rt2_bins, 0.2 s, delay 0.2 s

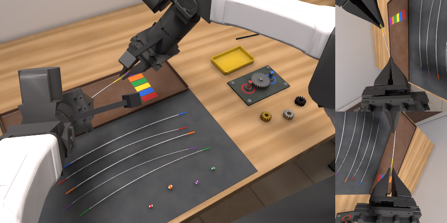R 494 49 200, 31 39 -87, 82 35 45, 7. L 454 137 196, 73 -26 -64, -68 -11 -73, 0. Camera 6 203 713, 55 -30 -78, -41 -91 5

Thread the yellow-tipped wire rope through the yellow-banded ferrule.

0 128 128 128 128 128 128 255 128 128 128 128 128 128 255
